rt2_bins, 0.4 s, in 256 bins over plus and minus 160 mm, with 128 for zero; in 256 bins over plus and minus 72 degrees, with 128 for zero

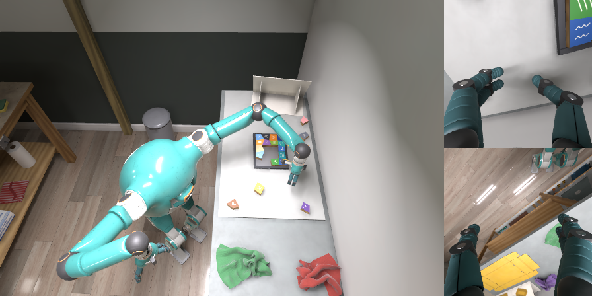R 333 -341 260, 0 0 -100, 0 100 0, 126, tips 0 -75 146, 12 74 147, -12 74 147. L 533 424 89, 0 -1 -100, -29 96 0, 47, tips 0 33 145, 12 -32 147, -12 -32 146. Base. Camera 756 -408 1412, -39 46 -80, 78 62 -2

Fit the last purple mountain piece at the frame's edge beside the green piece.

0 128 128 128 128 128 128 0 128 128 128 128 128 128 128 128 128 197 87 121 128 128 114 158 128 128 128 128 128 128 128 128 128 128 128 128
